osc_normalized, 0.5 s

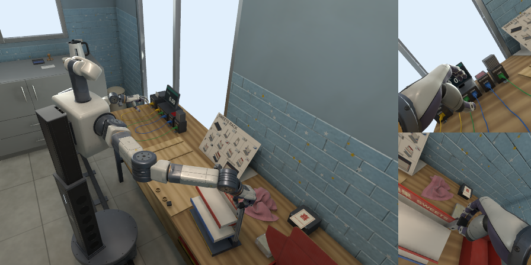R 251 -859 300, 0 -1 -100, 92 -39 1, 19, tips 14 29 124, 21 64 125, 3 62 125, -10 43 57, -21 42 52. L 588 242 191, 53 -31 -79, -73 32 -61, 70, tips 15 -5 125, 24 -89 126, 7 -89 125, -10 -40 66, -22 -39 60. Base. Camera -458 -1179 1176, 64 52 -57, 67 -74 6

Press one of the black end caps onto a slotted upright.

[0.000, 0.002, -0.082, 0.000, 0.000, 0.000, 0.92, 0.000, 0.000, 0.000, 0.000, 0.000, 0.000, 0.000, 0.000, 0.000, 0.000, 0.000, 0.000, -0.003, 0.000, -0.007, 0.000, 0.000, 0.000, 0.000, 0.000, 0.000, -0.45, 0.000, 0.000, 0.000, 0.000, 0.000, 0.000, 0.000, 0.000, 0.000, 0.000, 0.000, 0.000, 0.000, 0.000, 0.000, 0.000, 0.000, 0.000]
